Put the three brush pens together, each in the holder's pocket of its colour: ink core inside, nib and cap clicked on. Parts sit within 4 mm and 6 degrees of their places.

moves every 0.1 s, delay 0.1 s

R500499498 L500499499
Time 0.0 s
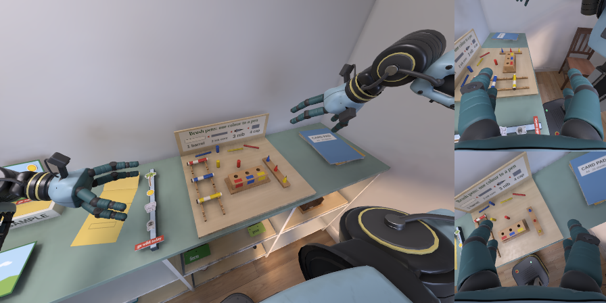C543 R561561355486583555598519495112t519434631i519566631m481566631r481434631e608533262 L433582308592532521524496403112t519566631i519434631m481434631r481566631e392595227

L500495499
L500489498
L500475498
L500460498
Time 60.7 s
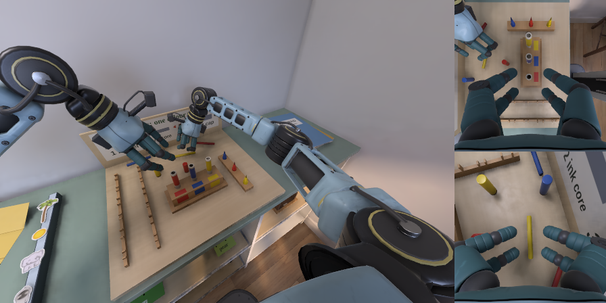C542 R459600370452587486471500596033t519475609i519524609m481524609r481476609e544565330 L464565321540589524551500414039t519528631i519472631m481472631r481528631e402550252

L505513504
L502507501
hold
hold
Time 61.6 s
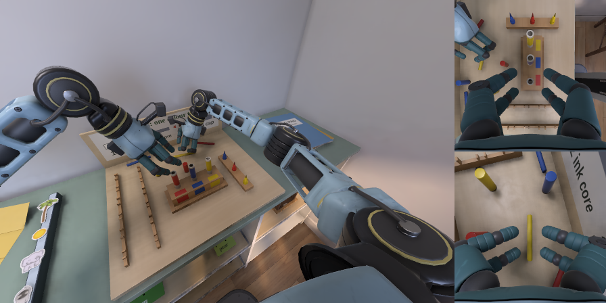C541 R458603370453587485469500595026t519479609i519521609m481521609r481479609e543566330 L465570323539589524551500414039t519528631i519472631m481472631r481528631e403553253

R500516498t500505500i500495500m500495500r500505500
R500511498t500505500i500495500m500495500r500505500
R500506499t500505500i500495500m500495500r500505500
Rt500505500i500495500m500495500r500505500
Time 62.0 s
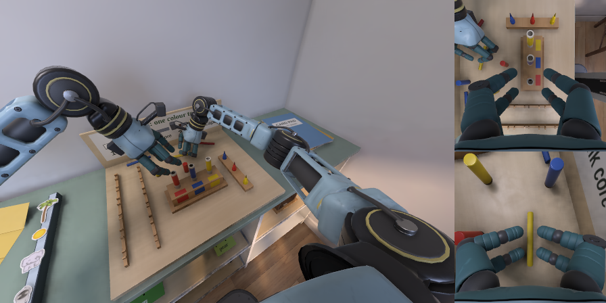C541 R459608370453587484469500595015t519485609i519516609m481516609r481484609e543568329 L465570323539589524551500414039t519528631i519472631m481472631r481528631e403553253

Rt500505500i500495500m500495500r500505500
Rt500505500i500495500m500495500r500505500
Rt500505500i500495500m500495500r500505500
Rt500505500i500495500m500495500r500505500
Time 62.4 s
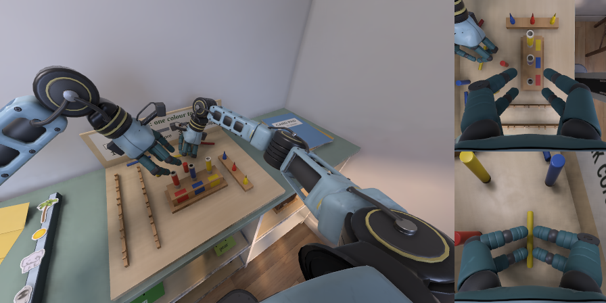C541 R458609370453587484469500595003t519491609i519510609m481510609r481490609e543569329 L465570323539589524551500414039t519528631i519472631m481472631r481528631e403553253

Ri500495500m500495500r500505500
Rt500500499i500498498m500498498r500502498
Rt500500498
Rm500498497
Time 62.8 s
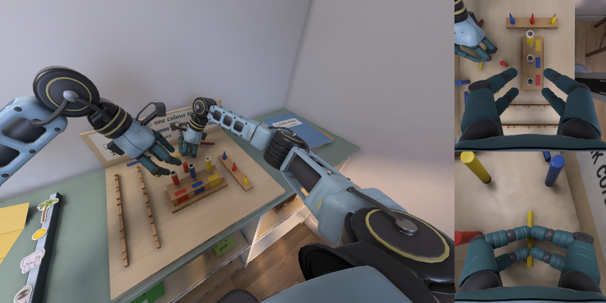C541 R458609370453587485469500595000t519494610i519507610m481508610r481492610e543569329 L465570323539589524551500414039t519528631i519472631m481472631r481528631e403553253

hold
hold
R501497498
R501494498
R501488498
